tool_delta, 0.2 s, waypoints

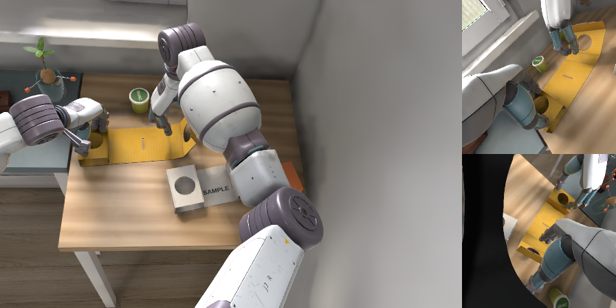R 5 950 660, 53 84 8, -83 54 -13, 119, tips 22 -13 152, 29 126 155, 6 130 154. L -239 992 611, 0 100 0, -33 0 -94, 63, tips 22 -16 153, 30 -100 155, 6 -99 155. Base. Camera 1051, 11 86 51, 99 -12 0

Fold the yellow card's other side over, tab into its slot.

R502449482463500500471t500517501i500487500m500483500 L498502513499500500499t500498500i500500500m499498501 B500500500
